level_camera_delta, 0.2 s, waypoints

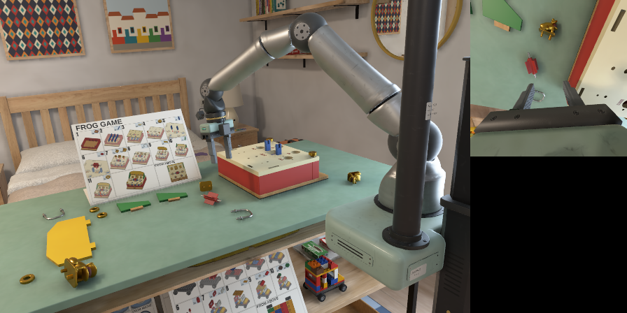R -69 356 1156, 7 99 -10, 69 3 72, 58. Base. Camera 502, -2 29 96, 100 7 0

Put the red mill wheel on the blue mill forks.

R477539479506495505500 B500500500
